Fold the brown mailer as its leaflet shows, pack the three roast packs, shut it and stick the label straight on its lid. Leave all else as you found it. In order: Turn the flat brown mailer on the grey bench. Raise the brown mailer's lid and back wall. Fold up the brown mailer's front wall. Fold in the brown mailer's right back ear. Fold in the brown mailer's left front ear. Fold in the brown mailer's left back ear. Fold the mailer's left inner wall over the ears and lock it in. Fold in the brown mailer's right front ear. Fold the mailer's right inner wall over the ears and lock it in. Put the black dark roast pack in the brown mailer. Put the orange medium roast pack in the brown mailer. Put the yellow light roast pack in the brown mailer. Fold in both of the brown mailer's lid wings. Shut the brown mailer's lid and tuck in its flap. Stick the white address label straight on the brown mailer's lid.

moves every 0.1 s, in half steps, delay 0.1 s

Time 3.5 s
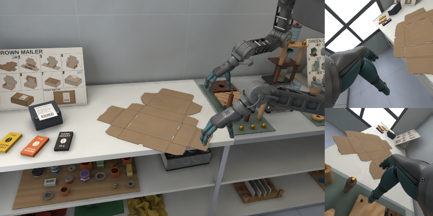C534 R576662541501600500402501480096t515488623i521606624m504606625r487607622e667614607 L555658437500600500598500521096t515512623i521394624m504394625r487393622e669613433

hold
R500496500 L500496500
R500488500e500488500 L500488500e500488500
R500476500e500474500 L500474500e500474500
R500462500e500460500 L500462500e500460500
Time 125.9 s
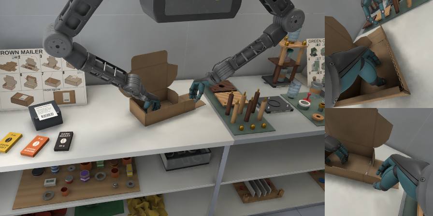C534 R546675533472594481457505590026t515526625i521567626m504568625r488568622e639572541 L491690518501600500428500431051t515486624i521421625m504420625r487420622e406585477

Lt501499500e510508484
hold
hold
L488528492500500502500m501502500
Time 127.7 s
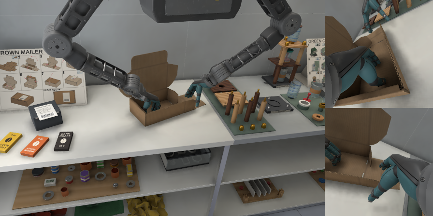C534 R544681539471594481464508593096t515490624i521604625m504604626r487606622e636576540 L491690518501600500428501431051t515485624i521419625m504419625r487420622e406585476

R479504544495516495500
R473502543495514497500t500499500
R468502542496510499500
R458500529502496500500
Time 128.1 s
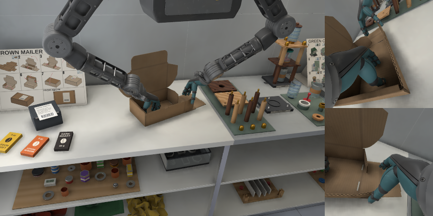C534 R539682548471594481474511596096t515486622i521604625m504606626r487607621e632579542 L491690518501600500428501431051t515485624i521420625m504419625r487420622e406585476

R446496505512476500500
R435494476518462497500t501503501
R434494458521458490500e459534509
R440496457520466486500
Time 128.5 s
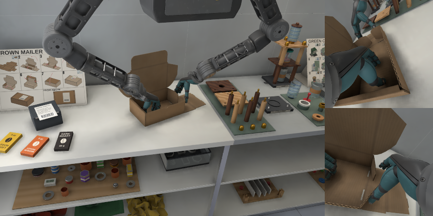C534 R528681548476596484458504591096t513488623i521604625m504606626r487607621e627584544 L491690518501600500428501431051t515486624i521420625m504419625r487420622e406585476

R455500463514478487500
R466504467509490490500t504500500
R473504474505496493500t505499500i503503499
R476502480505500493500t507498500i503504499
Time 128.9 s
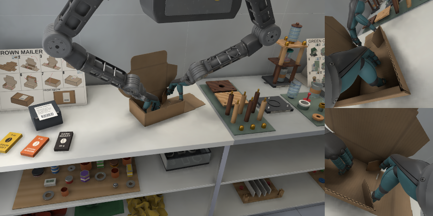C534 R520681542486599491446500584096t512490623i519603625m504606626r487607621e619590544 L490690518501600500428500431051t515487624i521421625m504421625r487420622e406585476

R483500485503500493500i503504499
R486500486503500495500t505497499i502504498
R488500490503500495500
R490500489t502497499i500502499m501502499
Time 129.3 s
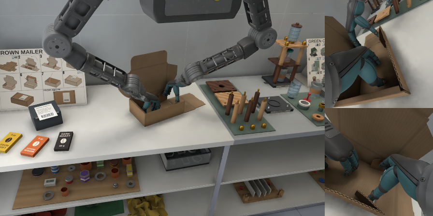C534 R517682540490599494445500584096t517489623i522605624m503605626r487607621e615593542 L490690518501600500428501431051t515487624i521421625m504420625r487420622e406585476

R490500491501500496500t501497499i499502499
R495500493i499502499m501503499
R493500493502500498500t502498499m501503499
hold
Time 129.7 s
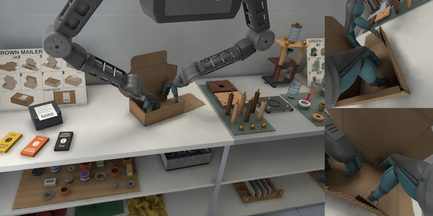C534 R515681538493600495445500584096t518488623i521602625m504605625r487607621e613594541 L490690518501600500428501431051t515487624i521421625m504420625r487420622e406585476

R497500496502500498500t501499499
R498500498m501503500
Rt500500499
Rt498502500
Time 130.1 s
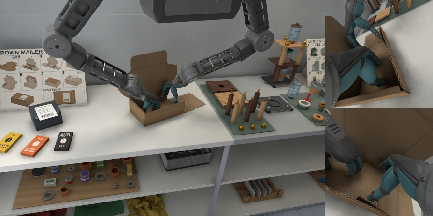C534 R514681538494600496445500584096t519488622i521602625m504606625r487607621e612595540 L490690518501600500428501431051t515487624i521421625m504420625r487420622e406585476

Rt496503501
Rt499503501m502502499
Rt501502500
hold
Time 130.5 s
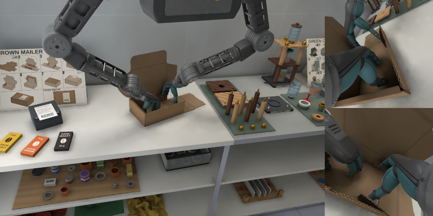C534 R514681538494600496446500584096t516492623i521602625m504606625r487607621e612595540 L490690518501600500428501431051t515487624i521421625m504420625r487420622e406585476

Rt500499500
R504498501498500500500t499513503i500491500m500489500r500488500
R511492504496500503500t498513502m499488500
R522482512495500507500i500490499m499488500r500488500e530478521
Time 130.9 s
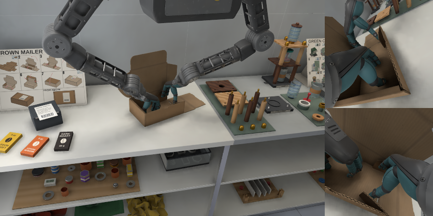C534 R514681538493600495446500584084t516499625i521596626m505600625r488600622e612595540 L490690518501600500428501431051t515487624i521420625m504420625r487420622e406585476

R534472519492500512500t499504499i500491499m499488500r500488500
R545456529489500516500t500503499i500496500m500495500r500495500
R559438537487500520500i500496500m500495500r500495500
R569442547490502516500t500505500i500496500m500499500r500497500
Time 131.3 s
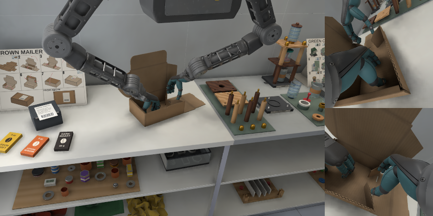C534 R521674543484598489446500584064t515508624i521587625m504588625r488588622e620589545 L490690518501600500428501431051t515486624i521420625m504420625r487420622e406585476

R576466556499508504500t500515499i500490500m500495500
R578492564507514493500t499500500i500499500m500499500e540450520
R580510566510518488500t500495500m500499500e527462516
R578526566512518486500t500492500i500504500
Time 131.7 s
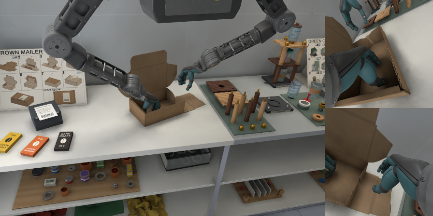C534 R536668555482598491451499587053t515515624i521581625m504584625r488585622e634575550 L490690518501600500428501431051t515487624i521420625m504420625r487420622e406585476

R575542560512518486500
R570556555511516484500
R567564552511516484500
R560564543512516486500
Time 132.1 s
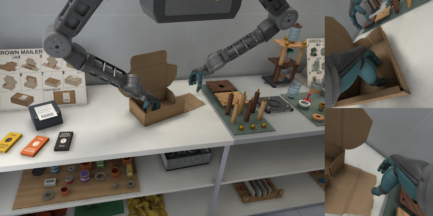C534 R551677567491600500462496592060t515509624i521584625m504585625r488585622e636572550 L490690518501600500428501431051t515487624i521420625m504420625r487420622e406585476

R548552534511512490500
R532534521505508493500
R516516510
hold
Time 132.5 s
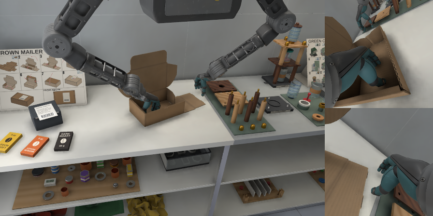C534 R560686574498600506469493595060t515509624i521584625m504585625r488585622e634575549 L490690518501600500428501431051t515486624i521420625m504420625r487420622e406585476

hold
hold
R495514495
R489528494
R486530490e479524497
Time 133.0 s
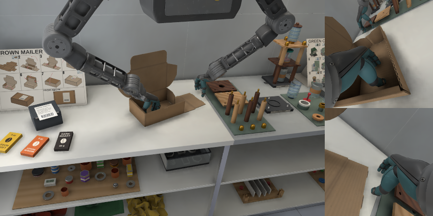C534 R559688574498600506469494595060t515509624i521584625m504585625r488585622e633576548 L490690518501600500428501431051t515487624i521421625m504420625r487420622e406585476

R488520492e484516501
R490508491
R488508488
R486506486t503501501
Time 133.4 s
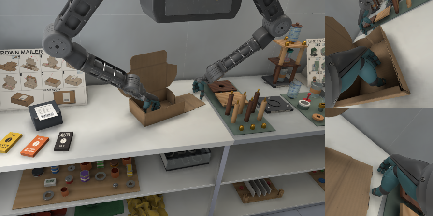C534 R557691572498600506469494595060t511509624i521584625m504585625r488585622e630580548 L490690518501600500428501431051t515487624i521421625m504421625r487420622e406585476

R487506486t505501501
R492506491496500499500t507500501
R497504494491500497500
R500500498487500496500t508499501
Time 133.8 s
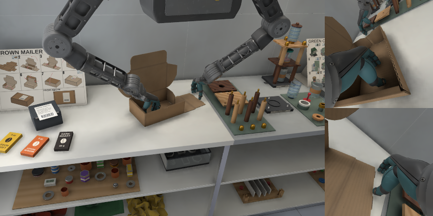C534 R555691571500600502468498595059t511510624i521584625m504585625r488585622e629580548 L490690518501600500428501431051t515487624i521421625m504421625r487420622e406585476

R498496498483502495500t508499501
R496490501476502492500t508497500
R494488499472498492500t508497500
R493492495477484494500
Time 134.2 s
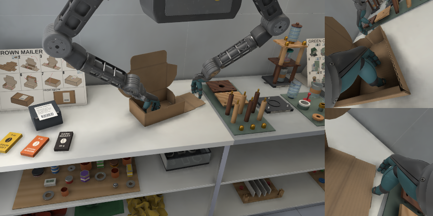C534 R555690571505599490469511594058t513511624i521584625m504585625r488585622e629579551 L490690518501600500428501431051t515487624i521421625m504421625r487420622e406585476

R496498488487472496500t508497500
R498498486494472503500t508496500
R502496489498478511500
R505494495500482512500t501498500
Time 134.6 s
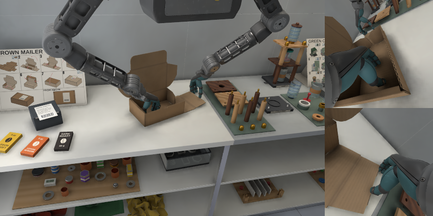C534 R555689570507598483454518587061t520509624i520585625m504585625r488585622e630576555 L490690518501600500428501431051t515487624i521421625m504420625r487420622e406585476

R505494493502482514500t497500500i501499500
R502488489502482524500t496500500
R503480481502484534500t495501500
R497466470499490541500t496501500i503497500
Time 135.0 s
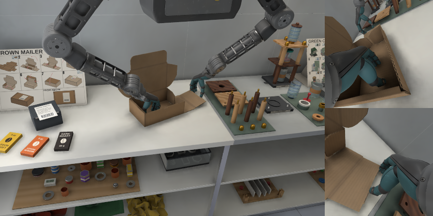C534 R555687570496599485442510581063t519508624i519586625m504585625r488585622e634572555 L490690518501600500428500431051t515487624i521421625m504421625r487420622e406585476

R487456460497494541500e535480454
R471444450498498535500e527482457
R461440448500500526500t499501500i503496500 Lt501493500i500501500
R469458463500502514500
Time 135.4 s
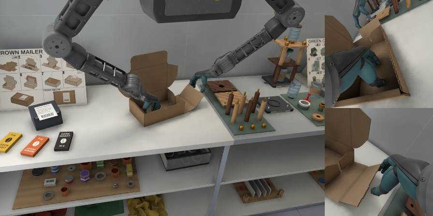C534 R551677563472595485440495579062t515509624i521586625m504585625r488585622e640567547 L490690518501600499428500431051t514488624i521422625m504422624r487420622e406585476

R487484482 Lt502494501i499500501
Ri501496501
Ri500497501
R499496492502496500500t500505500i499493500m500495500r500495500 Lt502494500
R484474462513486496500i499495500
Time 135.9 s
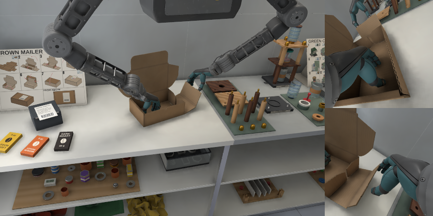C534 R548673560469594485440493580060t515509624i522585626m504585625r488585622e642566544 L491690517501600499428500431051t513488624i521423625m504422625r487420622e406585477

R467452437523476490500t501500500i499500500m500499500
R464456441524470488500t500505500i500498500m500499500
R470472468519470491500t500510499i500494499m500497499
R475484482515470491500t500514498i500491499m500495499 Lt502495500
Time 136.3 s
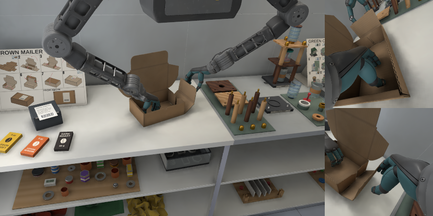C534 R543666551475597493429487570053t515513624i521581626m504581625r488580622e642566544 L491690517501600499428500431051t513488624i521423625m504421625r487420622e406585477

R475486484513470492500t500497500i500501500m500499500
R478488488513470492500i501505501
R485488492511470490500i501506501m500502501 Li500499500
R485488496510470488500
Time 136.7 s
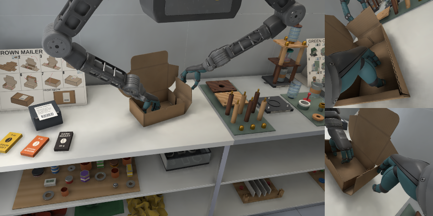C534 R538664548482598498416486552046t515517624i521578625m504578625r488580622e641567548 L491690517501600500428501431051t513488624i521423625m504422625r487420622e406585476

R485490496510468488500i501502500
R481492495509458492500
R479492495507448495500
R479494495504442497500 Lt502494501
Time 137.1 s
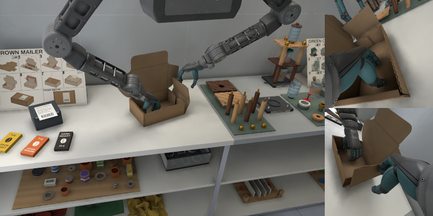C534 R535662547489599501405489530051t515514624i521580626m504579626r488580622e638566554 L491690517501600499428500431051t513488624i522422625m504421624r487420622e406585477

R483498493502440500500
R484502489500446500500 Li499500501
R485502482500454500500i499500500 Lt502494500
R486502478500458498500 Lt502493500
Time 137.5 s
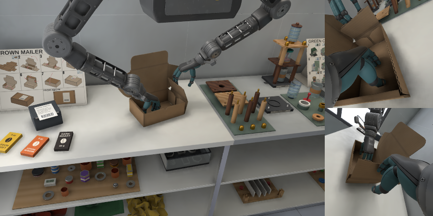C534 R531661546489599499401489490051t515514624i522580626m504579626r488580622e631563569 L491690517501600499428500431051t513488624i522423625m504421624r487420622e406585477

R486504478500460498500
R478514479499474496500
R470524477501490492500i501500500 Lt502494500
R470534477504498487500
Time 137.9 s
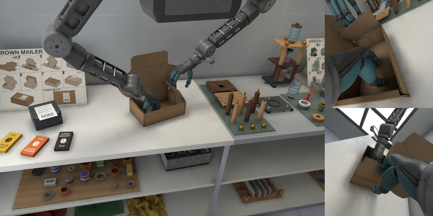C534 R527662542491600497407490466051t515514624i520580626m504579626r488580622e619562582 L491690517501600499428500431051t513488624i521423625m504421625r487420622e406585477

R475538484506498487500i501501500
R483540493506492487500 Lt502495500
R489538498506486487500i500502500
R494530501505484491500
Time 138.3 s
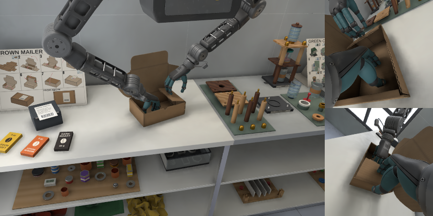C534 R522669538499600500407499463050t515514624i521578625m504579626r488580622e609568584 L491690517501600499428500431051t513488624i521423625m504421625r487420622e406585477

R496524503501484496500
R497526509498484502500
R494530513497486505500m500502500 Li500499500
R496530511497492505500i500499500
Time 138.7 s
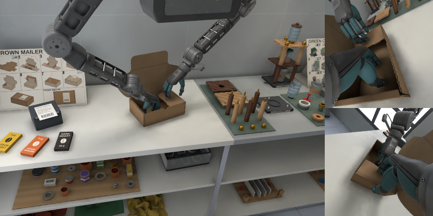C534 R520674539502600501412502452050t515514624i521580625m504578625r488580622e599568589 L491690517501600500428501431051t513488624i521423625m504421625r487420622e406585476

R497526505
R500524498
R499522496m500500501
R500514498 Lt502494501i499500501
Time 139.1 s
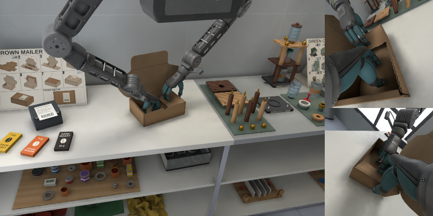C534 R519680540500600500414499449051t515514624i521579625m504580625r488580622e594570589 L490690517501600499428500431051t513488624i522422625m504421624r487420622e406585477

hold
Lt502494500
Rm500499500
Rt500505500r500495500
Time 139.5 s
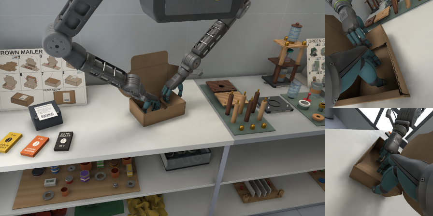C534 R519681540500600500414500449051t515514624i521579625m504581626r488580622e594571588 L491690517501600499428500431051t513488624i521422625m504421625r487420622e406585477

R504504501
R507508503t500505500r500495500 Lt502495500
R509514505t500504500r500495500
R509518505t500504500r500499500
